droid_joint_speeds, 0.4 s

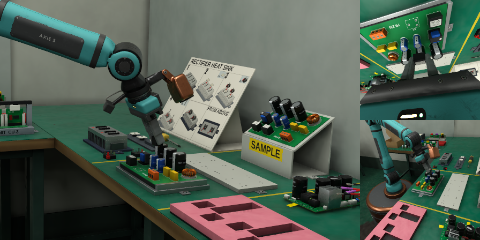R joints 41 -11 119 12 49 -28, 504 -340 106, 40 -14 -90, 34 94 0, 28. Camera -610 -1416 442, 73 66 -18, 67 -74 4

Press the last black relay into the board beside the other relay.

[0.07, -0.08, 0.26, 0.07, -0.15, -0.14, 1.00]
